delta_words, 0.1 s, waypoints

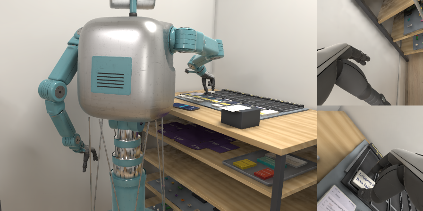R 327 326 1859, 17 99 -3, 82 -12 56, 17, tips 15 25 124, 15 69 125, 6 44 63. L -360 668 1489, 5 99 13, -33 14 -93, 96, tips 15 12 123, 21 -106 124, 4 -106 125. Base. Camera 1200, 0 22 97, 100 -1 0

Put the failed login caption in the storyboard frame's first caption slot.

R left 2 down 1 tipaway 0 close 15t501510498i501491498m500499501 L right 0m500500500 B500500500
